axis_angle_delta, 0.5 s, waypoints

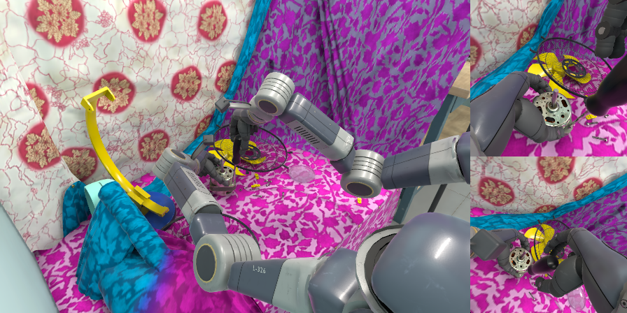R 614 -36 191, 11 9 -99, 90 -44 6, 46, tips 15 16 124, 24 77 125, 6 78 125, -10 40 66, -22 39 59. L 675 -16 61, -28 -58 -76, -90 43 0, 68, tips 15 -6 125, 23 -88 125, 6 -89 126, -11 -43 56, -22 -42 51. Camera 73 441 675, 61 -52 -59, -66 -75 -2

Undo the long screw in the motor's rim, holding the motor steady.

right position: 0.0 0.0 0.0; rotation: -0.10 0.90 0.42 0.3; gripper: 2.2; thumb: 0.0 1.2 0.0; index: 0.0 -1.2 0.0; middle: 0.0 -1.3 0.0; ring: 0.0 0.0 0.0; little: 0.0 0.0 0.0
left position: 0.0 0.0 0.0; rotation: 0.64 0.74 0.22 0.1; gripper: 5.3; thumb: 0.2 -4.3 -0.9; index: -0.1 2.0 -0.1; middle: 0.0 2.3 -0.5; ring: 0.0 0.0 0.0; little: 0.1 0.1 0.1
